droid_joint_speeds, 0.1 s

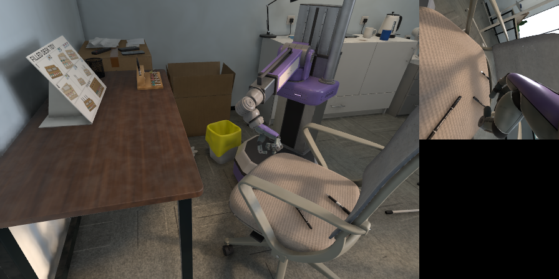R joints -10 78 85 -130 80 37, 588 248 629, 39 37 -84, -67 74 2, 6, tips 18 30 104, 18 65 105, 6 36 87, -9 31 79, -18 32 70. Torso joints 423. Base. Camera 1380 673 1229, -61 -60 -52, -71 70 3

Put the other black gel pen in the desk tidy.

[-0.51, -0.06, 0.101, -0.23, 0.08, 0.28, 0.94, 0.000, 0.000, 0.000, 0.000, 0.000, 0.000, 0.000, 0.000, 0.000, 0.000, 0.000, 0.000, 0.000, 0.000, 0.000, 0.000, 0.000, 0.000, 0.00]
